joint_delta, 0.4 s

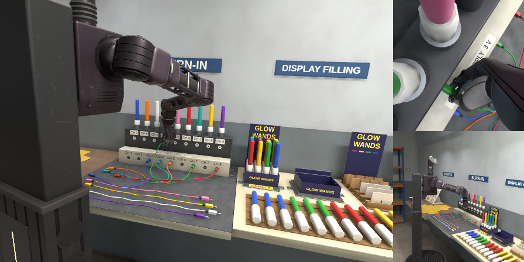R joints 75 16 -99 81 73 -67 153, 513 53 129, 2 68 -74, 17 -73 -66, 4, tips 13 31 104, 21 49 107, 6 46 106, -8 35 48, -18 35 43. Torso joints 730. Base. Camera -379 -569 421, 88 43 -20, 45 -89 5

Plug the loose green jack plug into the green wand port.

R517544480596480505553520t499489500i498508498m500511499r500499507l500499505 B500500500
